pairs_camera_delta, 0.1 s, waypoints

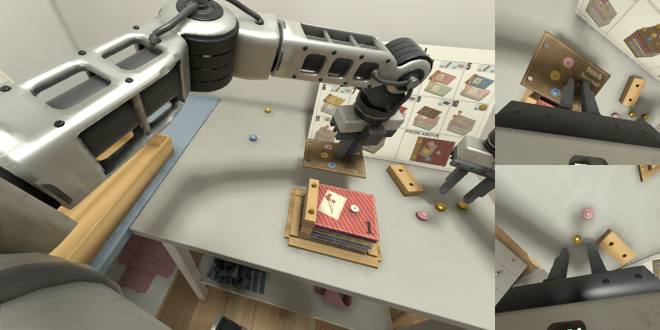R 458 60 469, 0 70 72, -83 -40 39, 34. L 225 -29 492, 0 56 83, 100 -6 5, 14. Base. Head 25 46. Camera 442, 0 -70 -72

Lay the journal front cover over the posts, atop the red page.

R: position x=+0 y=+0 z=+0 rotation rx=-0.2 ry=+0.2 rz=+0.3 | L: position x=+4 y=+4 z=-33 rotation rx=+0.0 ry=-0.5 rz=-0.1 grip=-14 | base forward=+0 left=+0 turn_left=+0.0 | head pan=-0.7 tilt=-0.2
